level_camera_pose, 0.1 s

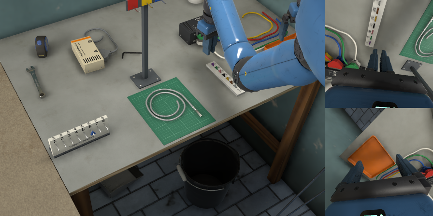R 489 878 1164, 0 100 0, -100 0 -6, 94. L 184 910 1122, 0 100 -1, -78 -1 -62, 12. Base. Camera 1013, 2 73 68, 100 -2 0
R622719541500600500400500494094 L546728530500600499422499438012 B500500500

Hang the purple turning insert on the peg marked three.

L550733535500600500416500446012
